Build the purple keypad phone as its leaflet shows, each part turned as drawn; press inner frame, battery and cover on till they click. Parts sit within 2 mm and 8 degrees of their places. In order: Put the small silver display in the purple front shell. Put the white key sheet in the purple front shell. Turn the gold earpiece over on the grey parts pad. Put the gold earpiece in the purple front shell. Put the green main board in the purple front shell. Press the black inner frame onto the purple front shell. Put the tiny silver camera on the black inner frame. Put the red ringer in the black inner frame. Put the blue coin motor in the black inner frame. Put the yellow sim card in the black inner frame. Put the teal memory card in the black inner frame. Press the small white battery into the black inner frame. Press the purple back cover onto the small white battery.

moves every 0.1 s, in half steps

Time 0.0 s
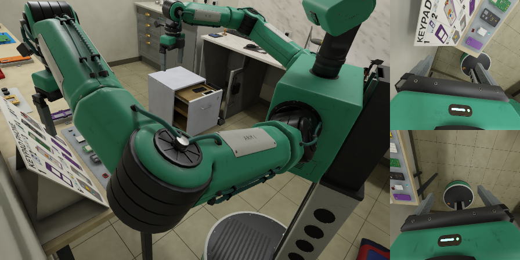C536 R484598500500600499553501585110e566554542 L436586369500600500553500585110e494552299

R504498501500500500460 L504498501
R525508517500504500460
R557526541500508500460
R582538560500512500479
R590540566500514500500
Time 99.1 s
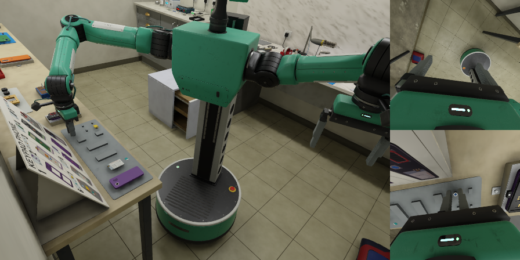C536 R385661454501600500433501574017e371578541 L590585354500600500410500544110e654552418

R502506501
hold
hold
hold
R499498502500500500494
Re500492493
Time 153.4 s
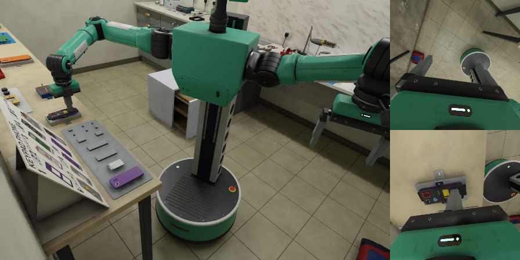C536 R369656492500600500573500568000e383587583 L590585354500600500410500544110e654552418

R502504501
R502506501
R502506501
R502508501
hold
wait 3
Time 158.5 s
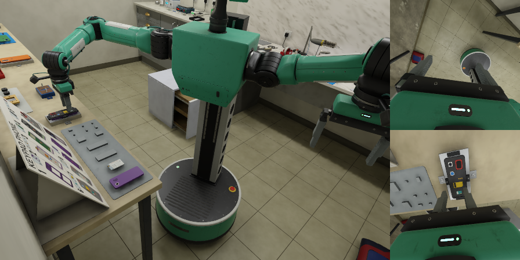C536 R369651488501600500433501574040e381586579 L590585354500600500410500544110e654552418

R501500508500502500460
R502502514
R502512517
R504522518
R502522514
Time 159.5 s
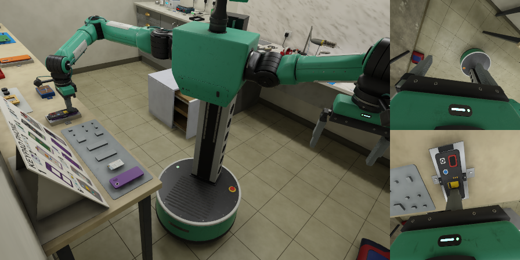C536 R369656491501600500434501575000e382586582 L590585354500600500410500544110e654552418

R502506501
hold
R502508501
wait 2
R502508504
R504508505
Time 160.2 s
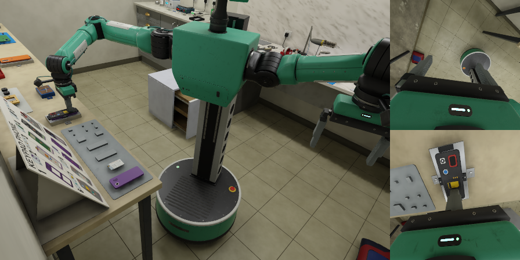C536 R369656491500600500434500575000e382586582 L590585354500600500410500544110e654552418

hold
R505508506
R507508508
hold
R507506508
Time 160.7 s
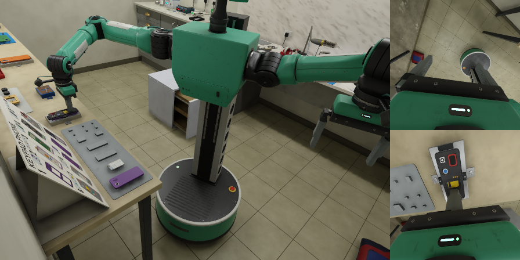C536 R369657492500600499434501575000e382586582 L590585354500600500410500544110e654552418

hold
hold
hold
R503506502
R502506501
R500502500
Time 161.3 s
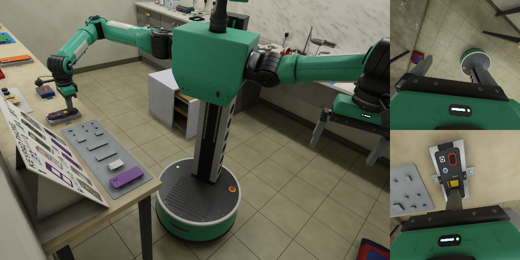C536 R370657492500600499434500575000e383586582 L590585354500600500410500544110e654552418

R500498500
R502494501
R500488503500500500540
R500480503
R502476501
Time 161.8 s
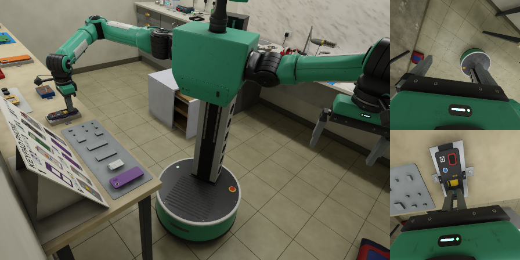C536 R369655492500600500434500575021e383585582 L590585354500600500410500544110e654552418

R502478501
R502486501
R500492500
hold
hold
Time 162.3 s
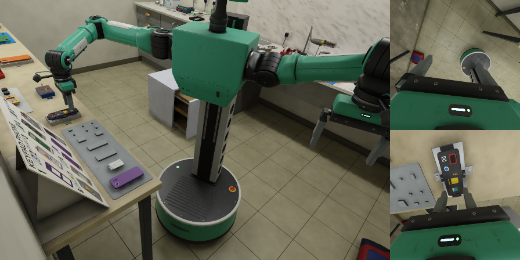C536 R369651492501600500434500575040e383585583 L590585354500600500410500544110e654552418

hold
R502488501
R503478500
R515480487
R530492470
R549498449
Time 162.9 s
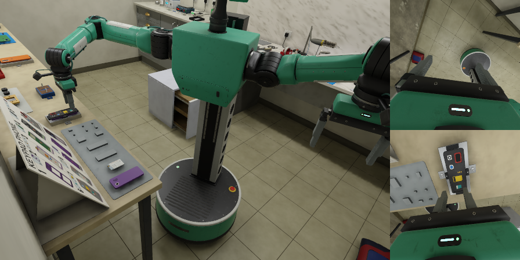C536 R372648489500600500434500575040e381585580 L590585354500600500410500544110e654552418

R562500432
R571498423500498500500
R575498419
R576498420e469498401
R576498420e476498396
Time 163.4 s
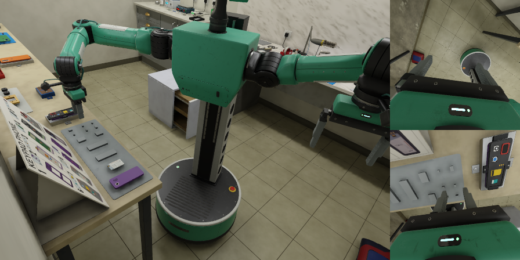C536 R390649468501600500433500574040e374586559 L590585354500600500410500544110e654552418

R576498417e481498390
R576500417e486500389
R575498419e494498385
R575498419
R576498420
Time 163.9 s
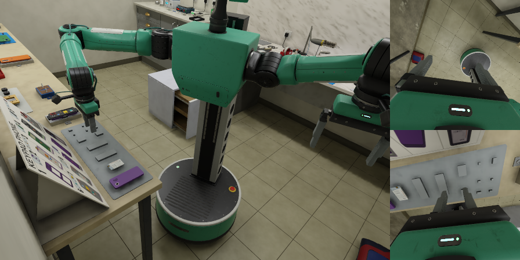C536 R410649446501600500433500575040e371586529 L590585354500600500410500544110e654552418

R576498420
R576498417
R575500419497498500500
R573504420e536498389
R569512426
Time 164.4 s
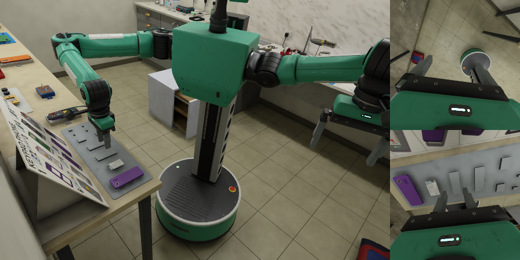C536 R430649424501600500433500574040e377587500 L590586354500600500410500544110e654552418

R557530438
R542548454
R525542474
R511524488
R502508497
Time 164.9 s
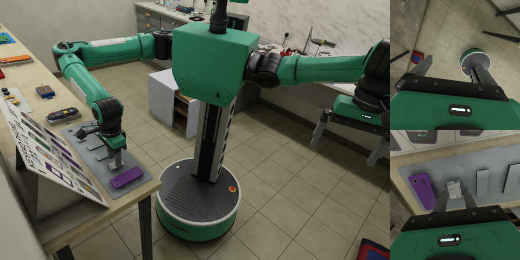C536 R440658412501600500433501574040e384591486 L590586354500600500410500544110e654552418

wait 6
R498498503
hold
hold
hold
R500506503
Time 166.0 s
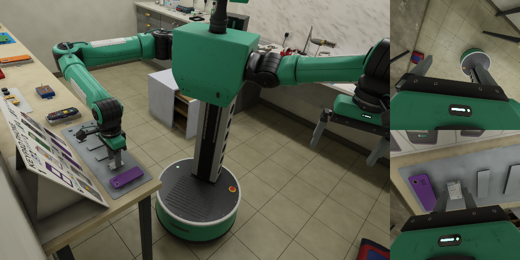C536 R439658412501600499433501574040e384591486 L590586354500600500410500544110e654552418

R500512503
R499514504
R499508504
R500504503
hold
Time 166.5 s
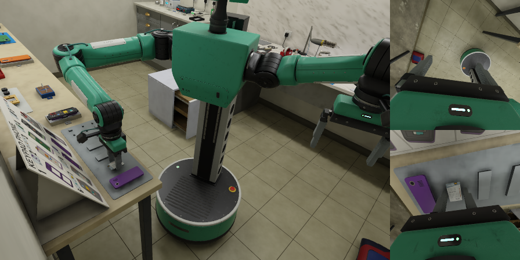C536 R440661412501600499433501574040e384592486 L590586354500600500410500544110e654552418

R499500502
R499498502500500500495
hold
hold
hold
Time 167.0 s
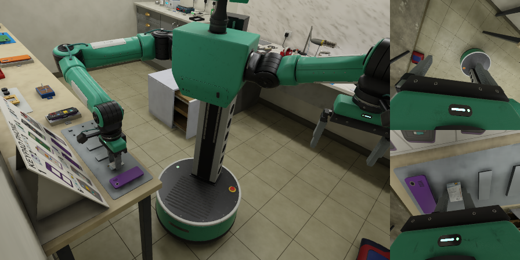C536 R440661412501600500433501574035e384592486 L590586354500600500410500544110e654552418

R499498502500500500488
hold
hold
R499500504
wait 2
R500486503
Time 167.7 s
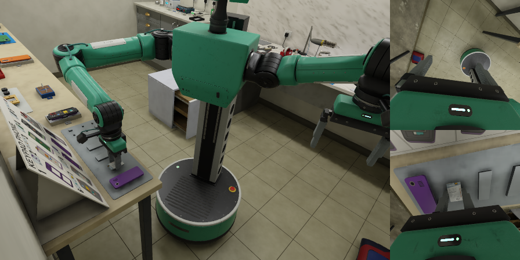C536 R440661412501600500433501574033e384592486 L590586354500600500410500544110e654552418

R496470505
R485452516
R469446534
R452460554
R437482570501502498500
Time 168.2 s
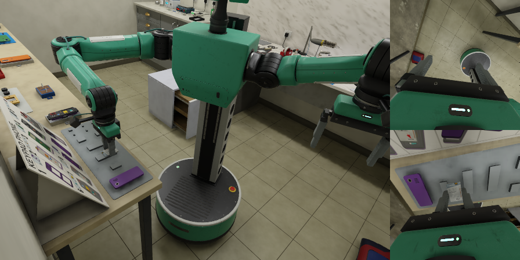C536 R432651420501600499433501574033e380588494 L590586354500600500410500544110e654552418

R427498580
R423500582500500497500e467494606
R421500583
R423500585
R424500583
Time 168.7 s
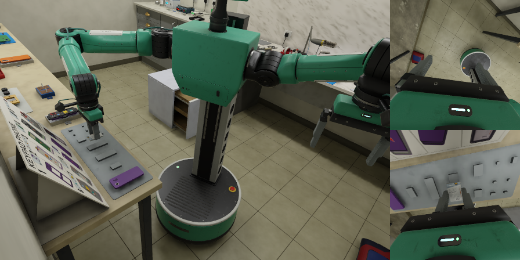C536 R412651442502600499433502574033e372587522 L590586354500600500410500544110e655551418

R423498582501500498500
R421498583
R423498585
R424498583
R423500585500502500500
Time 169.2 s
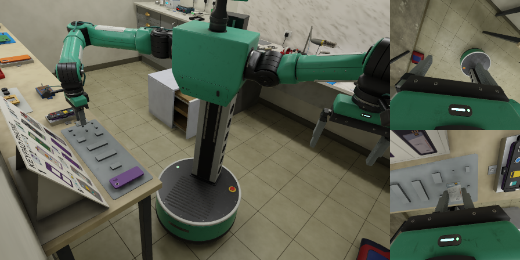C536 R392651463503600499433503574033e372586552 L590585354500600500410500544110e655551418

R423500582500502497500
R423498582
R425498581
R429500577
R442506564500500500500e521502551
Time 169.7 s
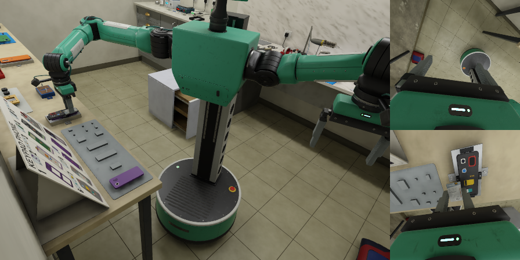C536 R372651484504600499434504575033e379585575 L590585354500600500410500544110e654551418

R456512547e516504535
R474516531e508504519
R488512516
R495508506
hold
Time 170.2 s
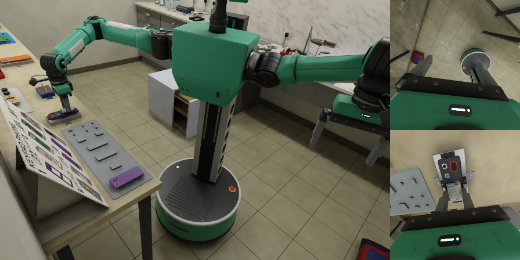C536 R367654490504600499433504575033e381585580 L590585354500600500410500544110e654552418

R502498501
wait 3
R503498500
hold
R503498500
hold
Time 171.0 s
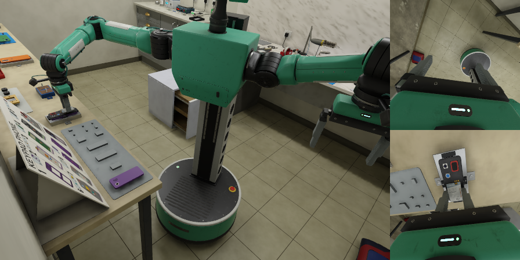C536 R367654489504600499433504575033e381585580 L590585354500600500410500544110e654552418

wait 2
R503500502
R503502502498500499500
R502504504
R500504503
hold
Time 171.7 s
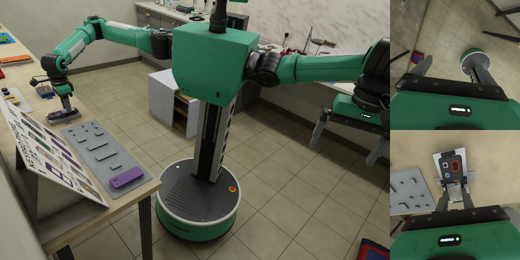C536 R367655490505600498433505575033e382585580 L590585354500600500410500544110e654552418

R502502501
R499502502
hold
R496502502
hold
R497502500500500503500
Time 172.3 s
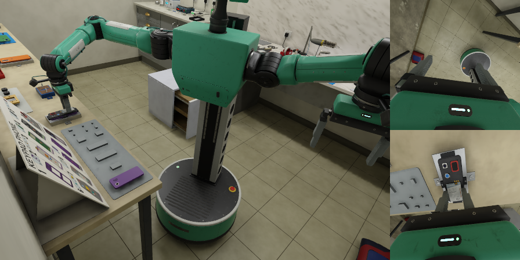C536 R367655490505600498433505574033e382585580 L590585354500600500410500544110e654552418

R499502502501500506500
R500502500502500507500
R500502500502500507500
hold
hold
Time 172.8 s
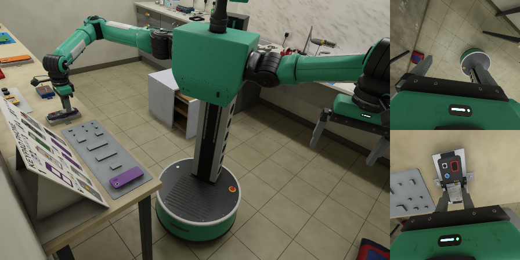C536 R367655490500600499433501575033e381585580 L590585354500600500410500544110e654552418

hold
R499504502
R499508502
R499512502
R500514500500500500500
R500518500
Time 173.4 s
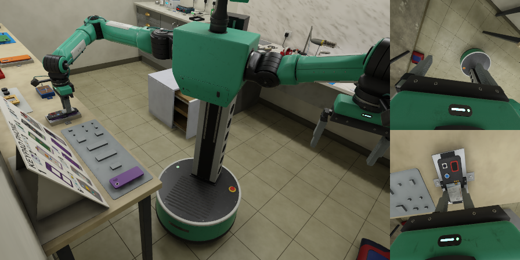C536 R367656490500600499433501575033e381585580 L590585354500600500410500544110e654552418

R499518502
R500518500
hold
hold
R500508500
R500500500498500499510
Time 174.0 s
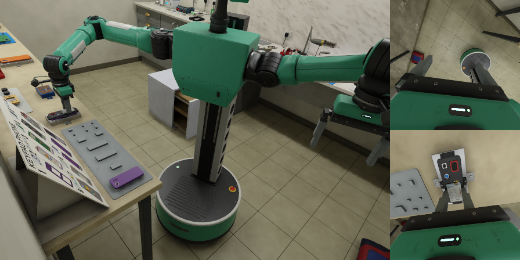C536 R367656490500600500434500575034e381585580 L590586354500600500410500544110e654552418

R502498501498500499509
hold
R500498503500500500500
R500496503
R502488501
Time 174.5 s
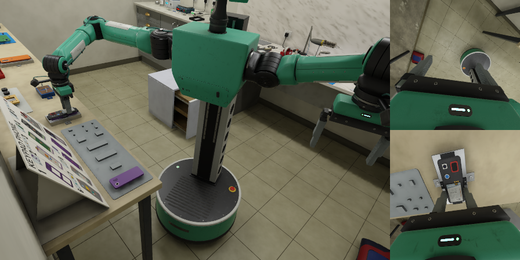C536 R367656490500600500434501575042e381585580 L590585354500600500410500544110e654552418

R504478498500500500512
R515474487
R530478470
R548486451
R561494436
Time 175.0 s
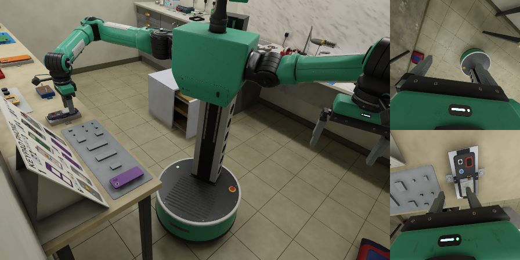C536 R374651482500600500434501575054e379586575 L590585354500600500410500544110e654552418

R570498428e470502424
R575500424e470498414
R578498421e473498407
R577498423e477500402
R575498421
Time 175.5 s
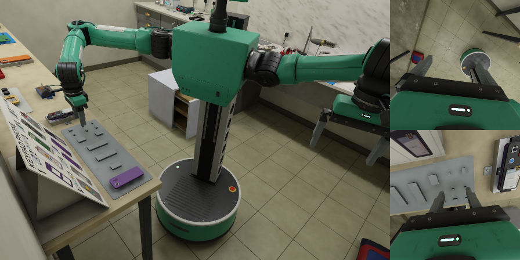C536 R394651461500600500434500575054e372586553 L590586354500600500410500544110e654552418

R574498423
R577498423
R577498423
R575498424
R575498424500498500500
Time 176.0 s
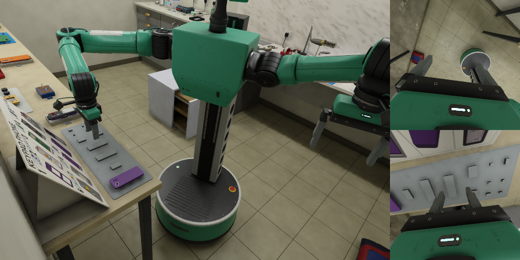C536 R413651440501600500434500575054e371587525 L590585354500600500410500544110e654552418

R575498421e519500389
R575498421e526496389
R575498424497500500500
R575500424
R575498421
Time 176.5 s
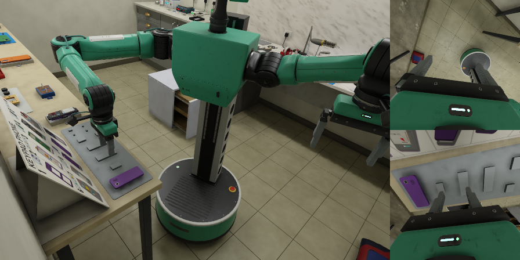C536 R433651418500600500433500574054e379588496 L590585354500600500410500544110e654552418

R574500423
R573498425
R568500431
R556516442
R543532457
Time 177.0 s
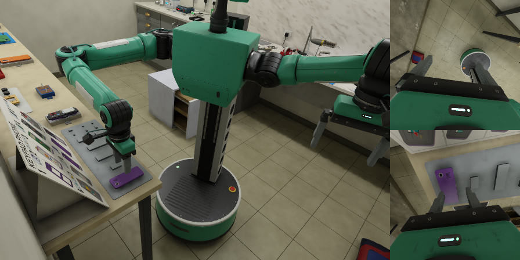C536 R451653400500600500433500574054e392590473 L590586354500600500410500544110e654552418

R524532475e526510469
R511522488e517508481
R502508497
hold
hold
hold
